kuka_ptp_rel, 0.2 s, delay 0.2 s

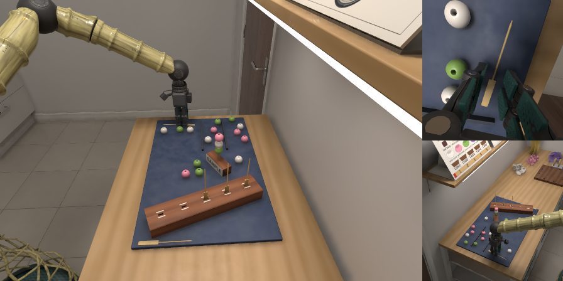R joints 116 -12 -52 92 61 -60 12, 761 -510 44, 0 0 -100, 97 25 0, 29. Torso joints 610. Base. Camera -141 -918 647, 77 23 -59, 29 -96 0

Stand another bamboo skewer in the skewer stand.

PTP_REL {A1 -0.28, A2 0.28, A3 0.17, A4 -0.31, A5 0.02, A6 0.18, A7 0.04}
